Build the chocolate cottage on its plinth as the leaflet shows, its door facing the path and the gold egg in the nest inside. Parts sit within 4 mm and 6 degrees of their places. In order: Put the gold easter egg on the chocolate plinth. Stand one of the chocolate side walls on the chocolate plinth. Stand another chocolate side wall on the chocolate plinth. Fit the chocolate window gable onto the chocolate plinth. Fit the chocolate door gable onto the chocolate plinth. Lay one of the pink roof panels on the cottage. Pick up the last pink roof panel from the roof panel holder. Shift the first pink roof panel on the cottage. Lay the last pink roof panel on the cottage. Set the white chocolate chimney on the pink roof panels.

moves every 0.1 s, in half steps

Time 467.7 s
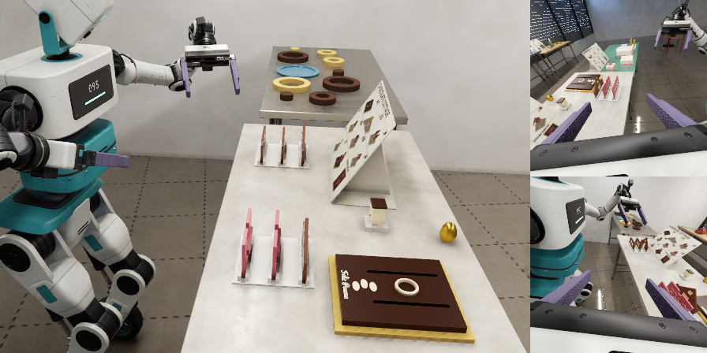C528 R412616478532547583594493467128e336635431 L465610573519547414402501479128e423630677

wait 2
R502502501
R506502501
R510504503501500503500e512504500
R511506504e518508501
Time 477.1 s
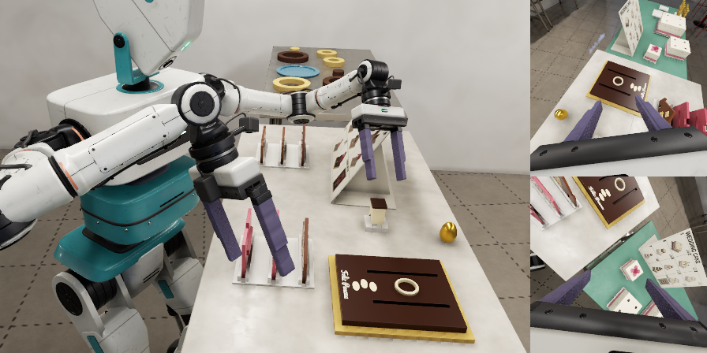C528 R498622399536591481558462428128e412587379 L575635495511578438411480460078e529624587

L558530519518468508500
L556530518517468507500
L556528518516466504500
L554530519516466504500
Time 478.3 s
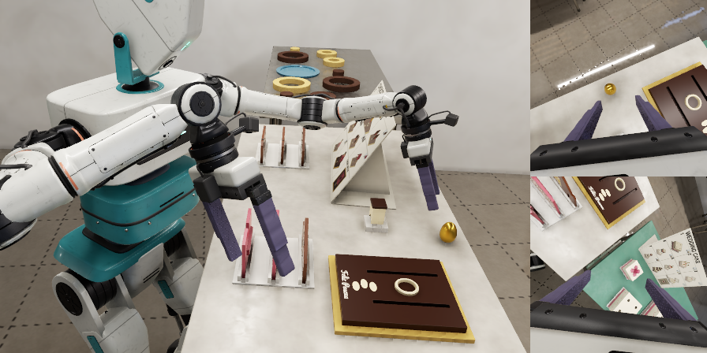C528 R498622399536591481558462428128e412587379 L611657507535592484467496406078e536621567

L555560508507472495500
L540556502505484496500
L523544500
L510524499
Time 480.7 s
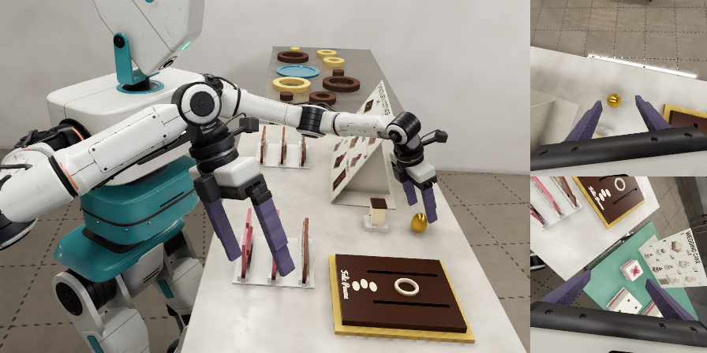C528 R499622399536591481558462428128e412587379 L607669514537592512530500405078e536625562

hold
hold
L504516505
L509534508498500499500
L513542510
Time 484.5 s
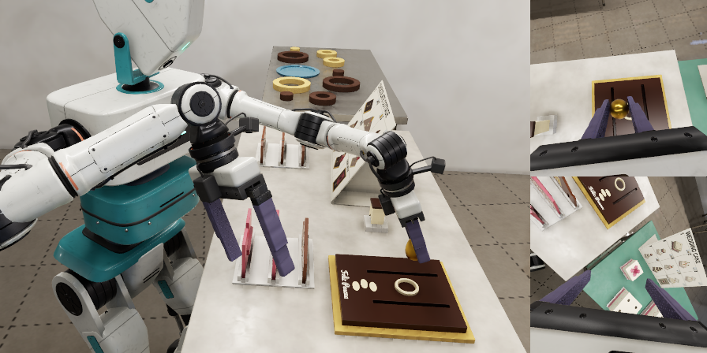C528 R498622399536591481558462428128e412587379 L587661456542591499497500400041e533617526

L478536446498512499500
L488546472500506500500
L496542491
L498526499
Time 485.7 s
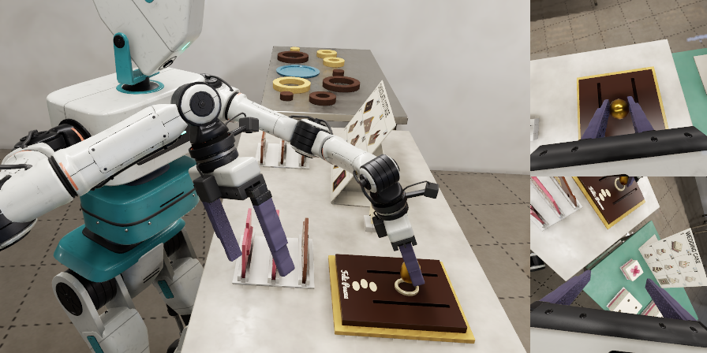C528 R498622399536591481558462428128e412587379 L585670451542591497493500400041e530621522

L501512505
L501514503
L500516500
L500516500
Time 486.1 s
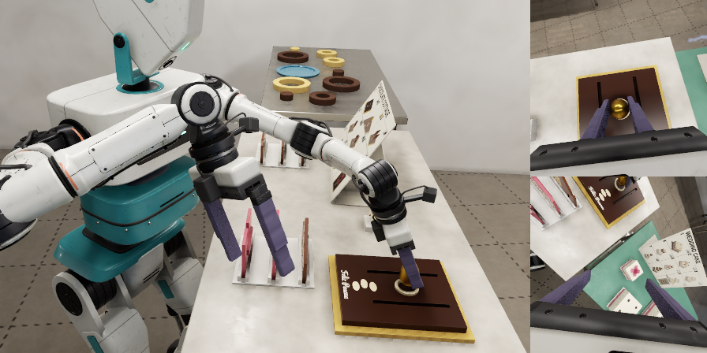C528 R498622399536591481558462428128e412587379 L585673452543590498493501400041e530623523

L500518500
L499516502
L499510502
hold
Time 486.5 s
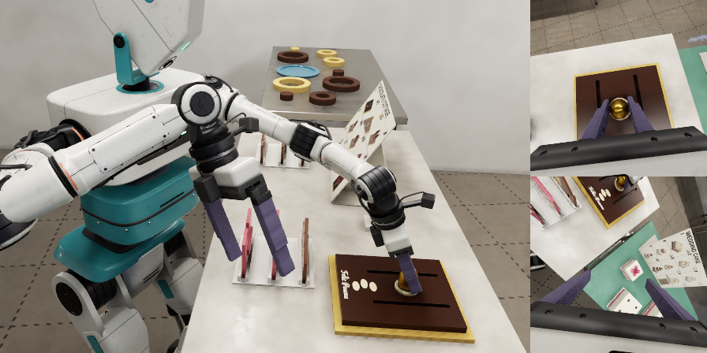C528 R498622399536591481558462428128e412587379 L585676452543590498493501400041e530624523

hold
hold
L500502500500500500523
hold
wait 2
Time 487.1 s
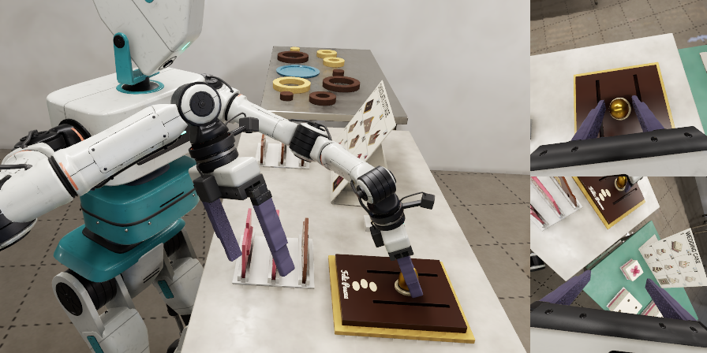C528 R498622399536591481558462428128e412587379 L585677452543590498493501400065e530624523

hold
hold
L500494500
L491476499
L478452501
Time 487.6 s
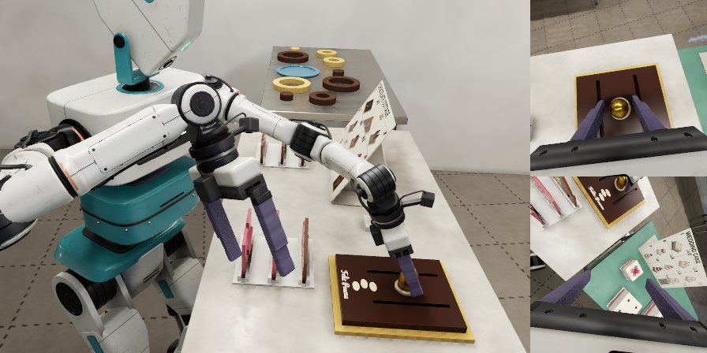C528 R498622399536591481558462428128e412587379 L584676452543590498493501400064e530623524

L467432506
L462420515497498501475
L466420538494494503500e523470545
L472428565490490506500e528472571
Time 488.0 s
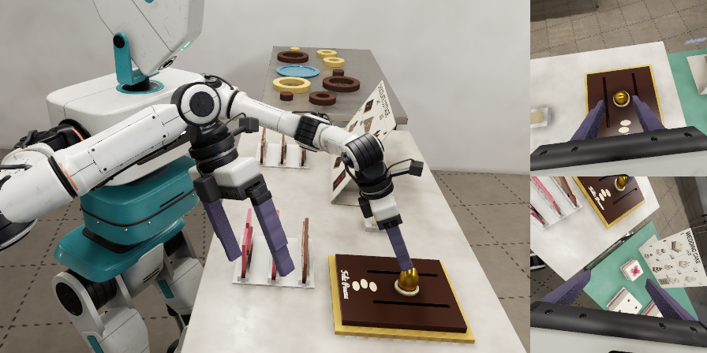C528 R498622399536591481558462428128e412587379 L576658456543590496495498400064e533618529

L480442583489488507500e528470588
L483452594488486509500e523472601
L489460600488486509500e515470610
L490464602488486509500e506468614
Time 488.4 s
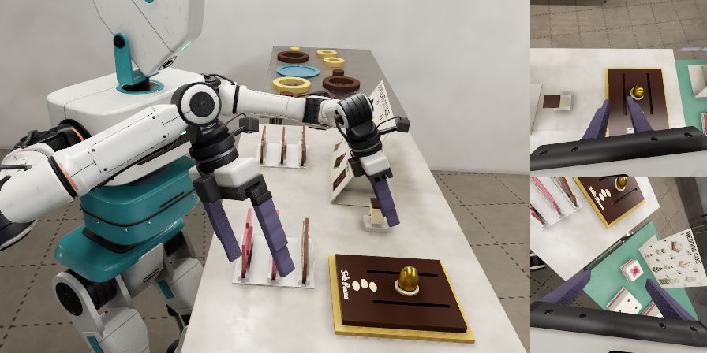C528 R498622399536591481558462428128e412587379 L573648472540591491503489401039e538612551

L492466603488486509500e496476611
L492468603491488508500e489484600
L492468599493492508500
L492466590494494506500
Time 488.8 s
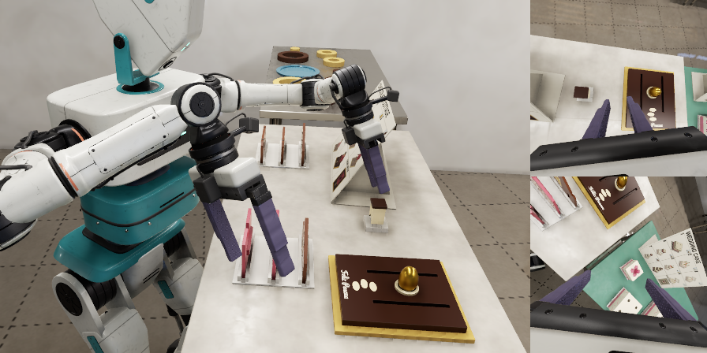C528 R498622399536591481558462428128e412587379 L571641495536592487513481403039e536609574

L492472571
L495480550499496502500
L498490524
hold
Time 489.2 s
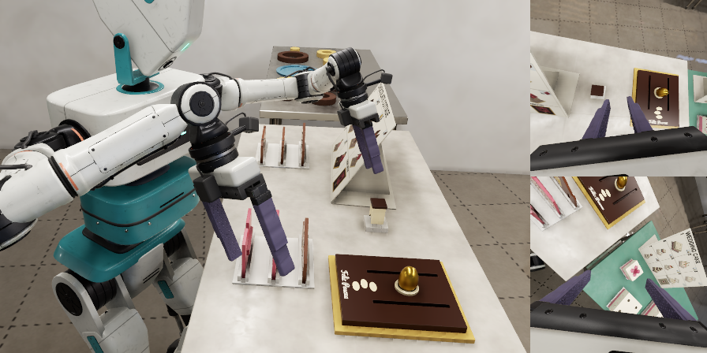C528 R498622399536591481558462428128e412587379 L569635509535592485516478404039e533607584

L500500500
hold
hold
B499500503
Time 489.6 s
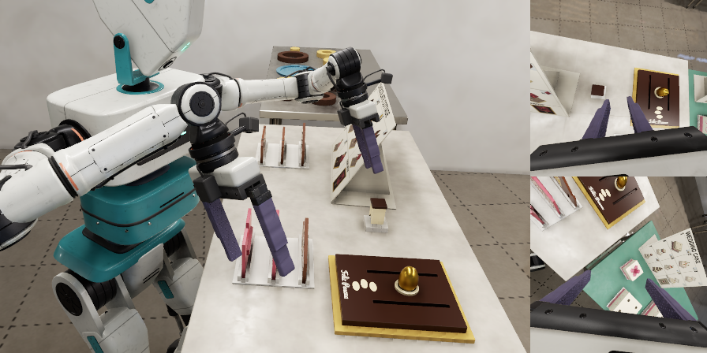C528 R498622399536591481558462428128e412587379 L569635509535593485516479404039e533607584

B499500509
B500500517
B500500523
R502500501 L501500503 B500500530
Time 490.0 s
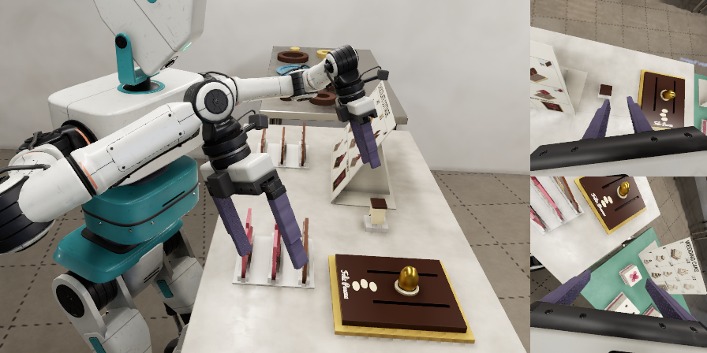C528 R505622404537591483562462431128e418587379 L569635517536593487522479405039e529607589

B500500536
B500500542
R502500501 B500500547
B500500553
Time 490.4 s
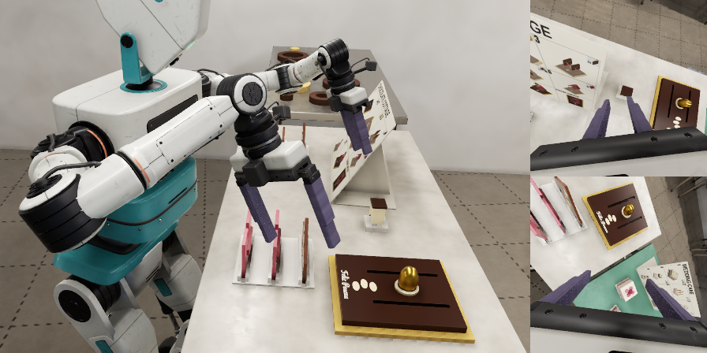C528 R516622414538591487570462439128e434587380 L567635535537593491532479408039e519607603

B500500559
B500500563
L499500502 B500500567
L499500502 B500500571
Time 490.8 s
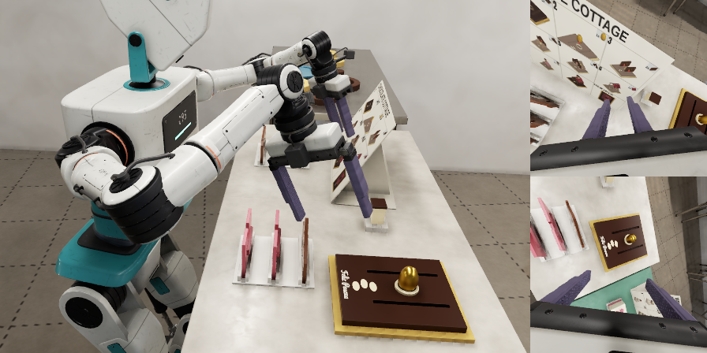C528 R533622435540592495580462453128e459587386 L560635563538593499549479416039e499607620

B500500575
R501500503 B500500578
B500500580
B500500582
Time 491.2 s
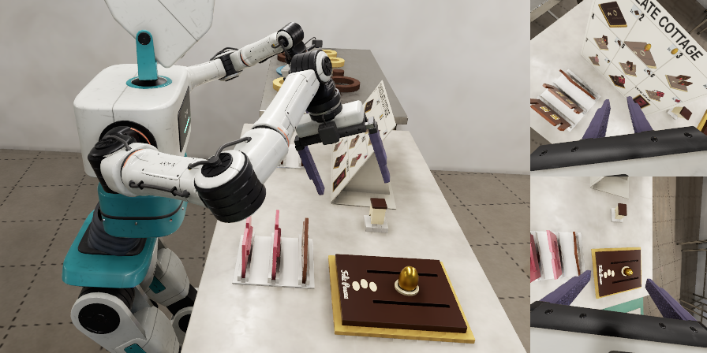C528 R549622468540592506590462476128e487587399 L541635599537593509570479432039e471607636

B500500583
B500500584
B500500584
B500500584
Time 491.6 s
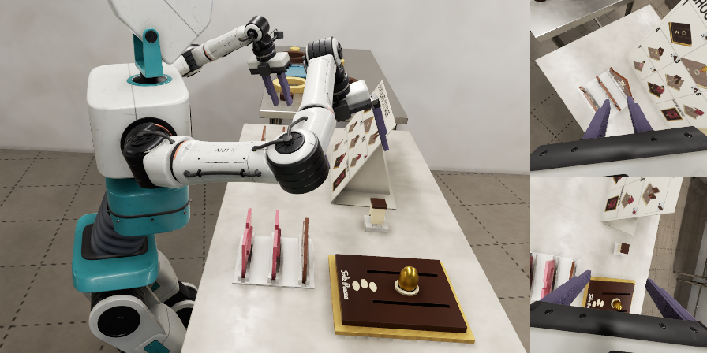C528 R555622503537592515593462500128e513587421 L514635627534593518585479452039e437607646

B500500583
B500500581
B500500579
B500500577
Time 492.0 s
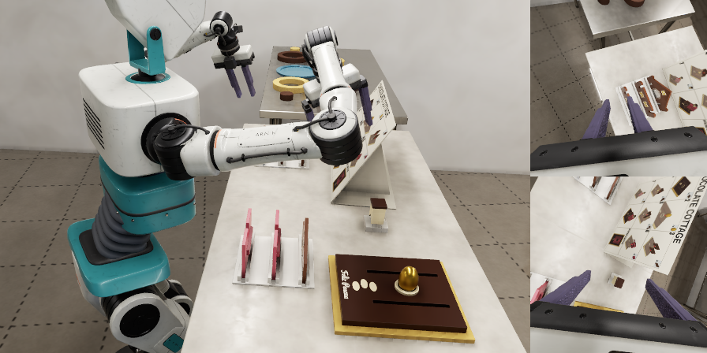C528 R553622537532592524590462522128e532587447 L483635647528593525594479474039e403607646

B500500574
B500500571
B500500567
R501500498 B500500562
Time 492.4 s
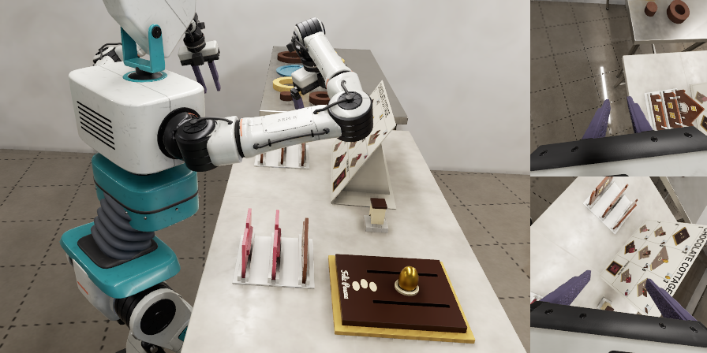C528 R545622562527592530584462539128e543587473 L456635657523593530597478492039e374607640

B500500557
B500500552
B500500546
L502500501 B500500541
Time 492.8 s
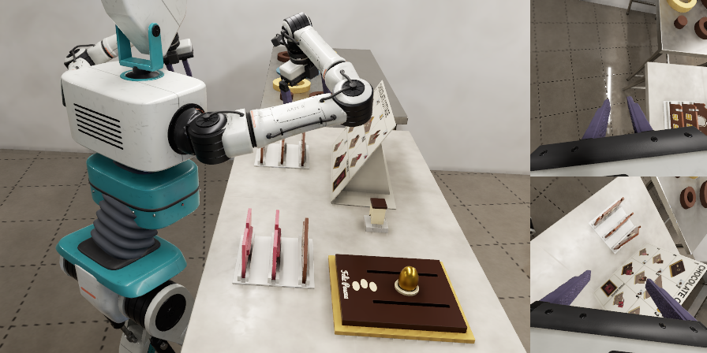C528 R534622583522592534576462553128e548587494 L430635662517593534597478509039e354607631

R501500498 B500500535
B500500528
L501500498 B500500521
B500500515
